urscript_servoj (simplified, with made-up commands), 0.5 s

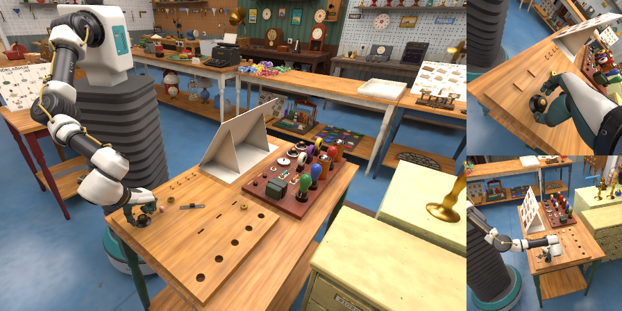R joints 12 50 58 86 -85 -100, 340 -518 27, 0 0 -100, 33 94 0, 47, tips 15 16 124, 24 78 125, 6 78 125, -10 40 66, -21 39 59. Torso joints 445. Base. Camera 713 -1027 597, -13 85 -51, 99 16 1
servoj([0.2089, 0.8659, 1.0091, 1.5016, -1.4881, -1.7384])
rq_move(129)
set_thumb([0.015, 0.016, 0.124])
set_index([0.024, 0.078, 0.125])
set_middle([0.006, 0.078, 0.125])
set_ring([-0.010, 0.040, 0.066])
set_little([-0.021, 0.039, 0.059])
set_torso([0.445])
set_base([0.000, 0.000, 0.0000])

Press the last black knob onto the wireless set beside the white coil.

servoj([0.2192, 0.8535, 0.9874, 1.4870, -1.4845, -1.7547])
rq_move(148)
set_thumb([0.015, 0.021, 0.124])
set_index([0.023, 0.073, 0.125])
set_middle([0.006, 0.073, 0.125])
set_little([-0.021, 0.040, 0.059])
set_base([0.000, 0.000, -0.0002])
